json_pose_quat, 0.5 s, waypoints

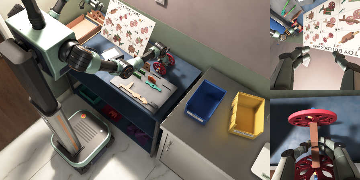R 679 -345 60, 33 -2 -94, 0 -100 2, 11, tips 0 -15 145, 12 13 147, -12 13 146. L 600 178 350, 50 -67 -54, 61 72 -32, 62, tips 0 58 146, 12 -22 146, -12 -21 146. Base. Camera -312 -891 1367, 43 36 -83, 64 -77 0
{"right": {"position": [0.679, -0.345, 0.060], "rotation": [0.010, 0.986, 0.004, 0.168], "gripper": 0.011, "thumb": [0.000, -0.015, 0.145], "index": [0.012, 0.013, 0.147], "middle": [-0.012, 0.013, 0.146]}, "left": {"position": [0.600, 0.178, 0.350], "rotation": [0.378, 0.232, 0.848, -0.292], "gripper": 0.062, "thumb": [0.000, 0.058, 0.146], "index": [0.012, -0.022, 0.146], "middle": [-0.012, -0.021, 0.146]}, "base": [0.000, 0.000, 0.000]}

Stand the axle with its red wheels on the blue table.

{"right": {"position": [0.679, -0.345, 0.059], "gripper": 0.018, "thumb": [0.000, -0.020, 0.145], "index": [0.012, 0.017, 0.147], "middle": [-0.012, 0.017, 0.146]}, "left": {"position": [0.600, 0.177, 0.350], "rotation": [0.378, 0.231, 0.848, -0.292], "middle": [-0.012, -0.022, 0.146]}}
